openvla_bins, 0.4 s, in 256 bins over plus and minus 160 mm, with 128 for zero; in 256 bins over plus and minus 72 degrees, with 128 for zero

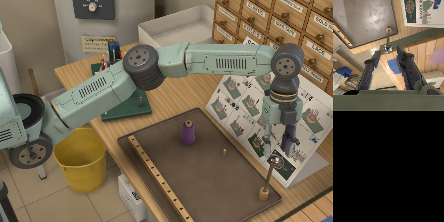R 289 98 1071, 3 87 49, 98 -12 15, 42. Base. Camera 1016, 2 -73 -68

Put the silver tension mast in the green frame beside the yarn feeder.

127 144 140 128 128 128 89 128 128 128
